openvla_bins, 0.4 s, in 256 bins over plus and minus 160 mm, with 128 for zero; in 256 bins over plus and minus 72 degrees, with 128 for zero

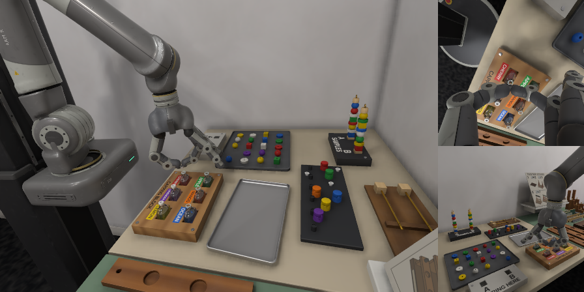R -101 54 646, 14 89 44, 97 -21 12, 0, tips 0 -14 158, 30 110 169, 0 9 160, -30 101 174. Base. Camera 391, -11 -90 -43

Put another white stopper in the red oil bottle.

130 138 132 128 128 128 0 128 128 128 128 128 128 128 128 128 128 128 128 128 128 128
